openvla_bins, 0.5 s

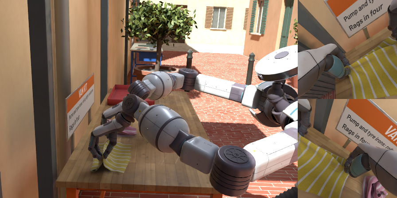R -183 172 1453, -9 96 26, -100 -8 -4, 0, tips 22 53 151, 30 70 154, 6 67 152. L -188 230 1232, -10 97 24, 100 9 4, 0, tips 22 -51 151, 30 -71 154, 6 -70 153. Base. Camera 1459, 4 -97 -26

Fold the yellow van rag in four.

128 125 127 128 128 128 0 128 128 128 128 128 128 128 128 128 128 125 127 128 128 128 0 128 128 128 128 128 128 128 128 128 128 128 128
